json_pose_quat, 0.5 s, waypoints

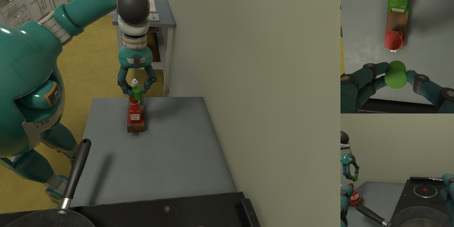R 353 -413 351, 77 64 -7, 64 -77 -6, 126, tips 0 -75 146, 12 74 147, -12 74 147. L 468 66 223, 0 0 -100, 90 44 0, 23, tips 0 20 145, 12 -19 146, -12 -20 146. Base. Camera 654 -358 594, -12 69 -72, 96 26 9
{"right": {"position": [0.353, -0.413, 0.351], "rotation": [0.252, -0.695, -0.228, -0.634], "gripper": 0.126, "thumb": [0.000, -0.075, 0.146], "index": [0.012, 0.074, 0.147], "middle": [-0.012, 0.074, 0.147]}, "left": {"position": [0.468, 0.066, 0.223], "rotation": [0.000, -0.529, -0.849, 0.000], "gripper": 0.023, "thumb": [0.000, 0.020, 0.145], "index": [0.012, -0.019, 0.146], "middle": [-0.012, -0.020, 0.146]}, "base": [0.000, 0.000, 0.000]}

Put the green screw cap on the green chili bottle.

{"right": {"position": [0.353, -0.413, 0.350], "rotation": [0.252, -0.695, -0.227, -0.634]}, "left": {"position": [0.419, 0.157, 0.223], "rotation": [0.001, -0.083, -0.997, -0.001], "gripper": 0.008, "thumb": [0.000, 0.005, 0.139], "index": [0.012, -0.009, 0.143], "middle": [-0.012, -0.009, 0.143]}}
